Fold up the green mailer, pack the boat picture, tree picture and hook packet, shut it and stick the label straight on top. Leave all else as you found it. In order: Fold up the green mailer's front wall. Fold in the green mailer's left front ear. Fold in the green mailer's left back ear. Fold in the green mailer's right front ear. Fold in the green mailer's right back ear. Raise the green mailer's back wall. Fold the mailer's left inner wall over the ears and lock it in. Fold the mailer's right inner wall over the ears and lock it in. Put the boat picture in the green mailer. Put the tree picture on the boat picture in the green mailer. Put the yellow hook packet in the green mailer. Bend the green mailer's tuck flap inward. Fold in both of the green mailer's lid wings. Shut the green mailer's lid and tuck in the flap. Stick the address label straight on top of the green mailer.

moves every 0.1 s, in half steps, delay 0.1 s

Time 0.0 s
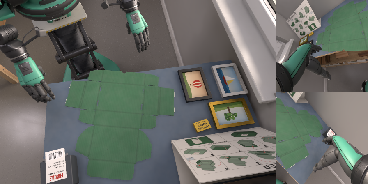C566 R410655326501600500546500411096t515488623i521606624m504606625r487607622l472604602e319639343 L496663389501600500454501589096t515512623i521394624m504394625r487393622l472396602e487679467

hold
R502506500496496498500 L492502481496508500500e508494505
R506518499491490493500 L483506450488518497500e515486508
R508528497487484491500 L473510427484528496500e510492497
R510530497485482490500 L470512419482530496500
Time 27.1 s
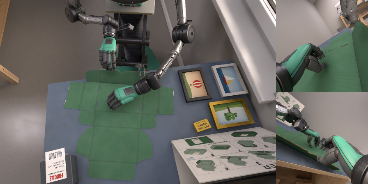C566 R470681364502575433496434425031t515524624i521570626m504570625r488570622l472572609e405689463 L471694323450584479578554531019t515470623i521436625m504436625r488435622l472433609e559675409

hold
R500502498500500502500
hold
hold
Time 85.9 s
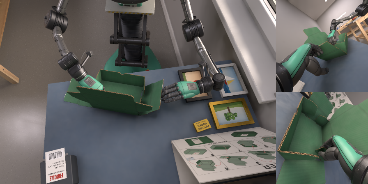C566 R455692329503597477585485449000t515542624i520554626m505553625r489552619l472550609e394667422 L532680327435574486573567516062t515491624i521414625m504415625r487414621l472411609e571674415

L464474514508490503500m500498500
L472486521514480505500l500498500
L475492528517472508500i500498500l500499500
L477494530521468510500
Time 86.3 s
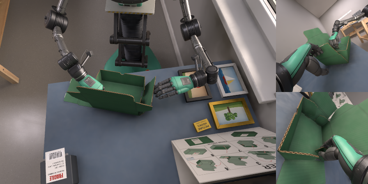C566 R455692329503597477585485449000t515542624i520554626m505553625r487551619l472550609e394667422 L525675331434574485569567527064t515493624i521414625m504413625r487413621l473411609e570678420

L475492532521466508500t500502500i500497500m500498500r500498500l500498500
L470494535521468506500i500496500
L464494541521470506500t500502500i500495500m500498500r500498500l500498499
L461496544523472506500t500502500i500495499m500498500r500498500
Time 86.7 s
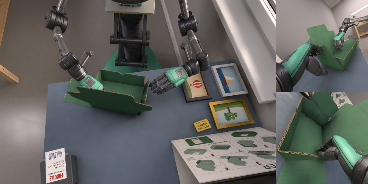C566 R455692329503597477584485449000t515542624i520554626m505553625r487552619l472550609e394668422 L520674338434573480557565551068t515494624i521411626m504412625r487412621l473411609e569685434

L459496544524472504500t500502500r500498500
L464498535522470504500
L467500525518468506500i500499500l499496499
L468504519513466507500i500500501
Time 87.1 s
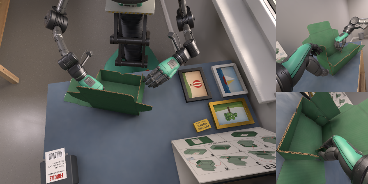C566 R455692329503597477584485449000t515542624i520554626m505553625r487552619l472550609e394667422 L513673346436574479544558568073t515496624i521407625m504410625r487410621l473412609e568689446

L466508515507466507500t500499500i501502501m500501500r500501500l499498499
Rm499492496l501495498 L469510507497470506500i501503501
L470514499487478505500i501504500e469508545
L473520489477496506500i501504500e522494522
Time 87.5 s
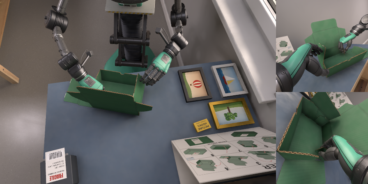C566 R455692329503597477585485449000t515542624i520554626m504553625r487551619l472550609e394668422 L506674348438570465522558579071t515496624i521409626m504411625r487410621l473412609e560692456

L478524480473514507500t500498500i501502500m500502500r500502500l499498500e561484494
Rm501493496 L483524470480528502500t500497500m500501500e573478457
L485520466488532495500t500491500i500504500m500502500r500505500l500502500e557478435
L490512475497522494500t500491500e533484449
